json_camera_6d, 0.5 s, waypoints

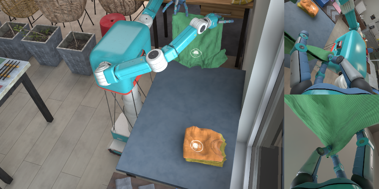R 446 -443 1544, 72 -37 60, 0 -85 -53, 0, tips 0 -6 125, 75 0 122, 0 4 127, -83 0 119. L 201 -500 1635, -31 95 -6, -31 -16 -94, 0, tips 0 -6 120, 76 0 122, 0 -11 126, -76 0 122. Base. Camera 1369, -12 -66 -74
{"right": {"position": [0.446, -0.443, 1.544], "rotation": [-0.699, -0.379, 0.606, 0.004, -0.850, -0.527], "gripper": 0.000, "thumb": [0.000, -0.006, 0.125], "index": [0.075, 0.000, 0.122], "middle": [0.000, 0.004, 0.127], "ring": [-0.083, 0.000, 0.119]}, "left": {"position": [0.201, -0.500, 1.635], "rotation": [0.900, 0.270, -0.342, -0.309, -0.158, -0.938], "gripper": 0.000, "thumb": [0.000, -0.006, 0.120], "index": [0.076, 0.000, 0.122], "middle": [0.000, -0.011, 0.126], "ring": [-0.076, 0.000, 0.122]}, "base": [0.000, 0.000, 0.000]}

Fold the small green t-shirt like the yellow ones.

{"right": {"position": [0.446, -0.443, 1.544], "rotation": [-0.699, -0.379, 0.607, 0.003, -0.850, -0.527], "gripper": 0.000, "thumb": [0.000, 0.028, 0.093], "index": [0.075, 0.000, 0.122], "middle": [0.000, -0.047, 0.074], "ring": [-0.085, 0.000, 0.117]}, "left": {"position": [0.201, -0.501, 1.635], "rotation": [0.900, 0.270, -0.343, -0.310, -0.159, -0.937], "gripper": 0.000, "thumb": [0.000, -0.031, 0.095], "index": [0.076, 0.000, 0.122], "middle": [0.000, 0.034, 0.078], "ring": [-0.076, 0.000, 0.122]}, "base": [0.000, 0.000, 0.000]}
